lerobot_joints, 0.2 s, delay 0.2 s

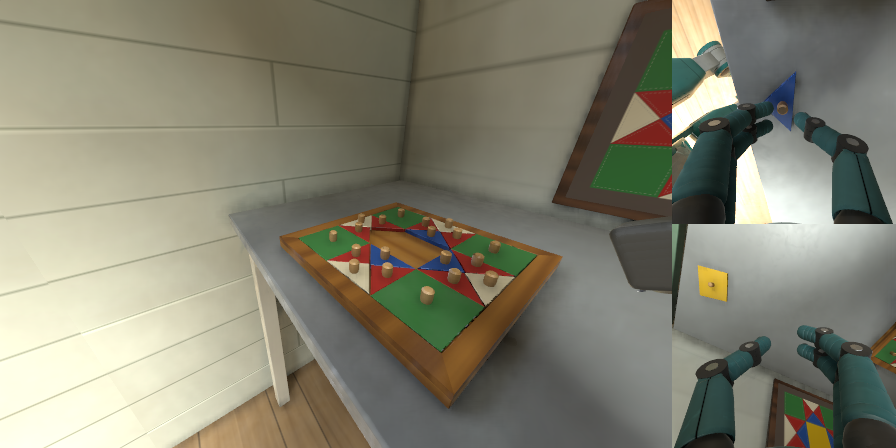R joints 90 114 -51 103 113 -105 -75, 374 -478 303, -1 -1 -100, -5 100 -1, 29, tips 0 -23 146, 12 23 147, -12 22 147. L joints 115 17 -89 114 -93 75 84, 266 -96 47, 0 0 -100, 80 -60 0, 23, tips 0 20 146, 12 -19 146, -12 -20 147. Torso joints 422. Base. Camera 184 41 208, 82 40 -41, 44 -90 0
{"right_j1.pos": 90.5, "right_j2.pos": 114.3, "right_j3.pos": -50.7, "right_j4.pos": 102.6, "right_j5.pos": 112.7, "right_j6.pos": -104.7, "right_j7.pos": -74.7, "right_grip.pos": 23, "right_thumb_x.pos": 0.0, "right_thumb_y.pos": -23.4, "right_thumb_z.pos": 145.6, "right_index_x.pos": 11.5, "right_index_y.pos": 22.6, "right_index_z.pos": 146.7, "right_middle_x.pos": -11.5, "right_middle_y.pos": 22.4, "right_middle_z.pos": 146.7, "left_j1.pos": 115.3, "left_j2.pos": 17.0, "left_j3.pos": -89.1, "left_j4.pos": 113.6, "left_j5.pos": -93.4, "left_j6.pos": 75.1, "left_j7.pos": 83.8, "left_grip.pos": 18, "left_thumb_x.pos": 0.0, "left_thumb_y.pos": 20.1, "left_thumb_z.pos": 145.6, "left_index_x.pos": 11.5, "left_index_y.pos": -19.5, "left_index_z.pos": 146.5, "left_middle_x.pos": -11.5, "left_middle_y.pos": -19.8, "left_middle_z.pos": 146.7, "t1.pos": 422.0, "forward.pos": 0.0, "left.pos": 0.0, "turn_left.pos": 0.0}

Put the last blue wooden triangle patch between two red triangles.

{"right_j1.pos": 90.5, "right_j2.pos": 114.2, "right_j3.pos": -50.7, "right_j4.pos": 102.7, "right_j5.pos": 112.7, "right_j6.pos": -104.7, "right_j7.pos": -74.6, "right_grip.pos": 23, "right_thumb_x.pos": 0.0, "right_thumb_y.pos": -23.5, "right_thumb_z.pos": 145.6, "right_index_x.pos": 11.5, "right_index_y.pos": 22.6, "right_index_z.pos": 146.7, "right_middle_x.pos": -11.5, "right_middle_y.pos": 22.5, "right_middle_z.pos": 146.7, "left_j1.pos": 113.5, "left_j2.pos": 16.7, "left_j3.pos": -91.2, "left_j4.pos": 113.0, "left_j5.pos": -95.8, "left_j6.pos": 73.9, "left_j7.pos": 83.7, "left_grip.pos": 7, "left_thumb_x.pos": 0.0, "left_thumb_y.pos": 12.5, "left_thumb_z.pos": 145.6, "left_index_x.pos": 11.5, "left_index_y.pos": -12.1, "left_index_z.pos": 146.5, "left_middle_x.pos": -11.5, "left_middle_y.pos": -12.1, "left_middle_z.pos": 146.7, "t1.pos": 422.0, "forward.pos": 0.1, "left.pos": 0.0, "turn_left.pos": 0.0}
